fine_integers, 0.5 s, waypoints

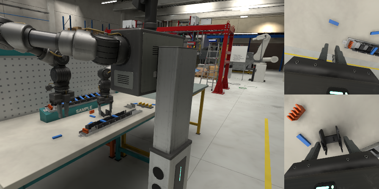R 511 -93 29, 0 0 -100, -23 -97 1, 76. L 353 300 146, 0 0 -100, 11 -99 0, 22. Base. Camera -505 712 476, 62 -75 -23, -76 -64 4
51092,-9349,2859,31157,-3648,-67,7591,35253,30014,14551,-31363,-1741,16,2241,0,0,0

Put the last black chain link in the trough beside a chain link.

51116,-9350,2841,31137,-3784,-71,4791,35252,30014,14550,-31361,-1741,15,2241,6,-1,-2
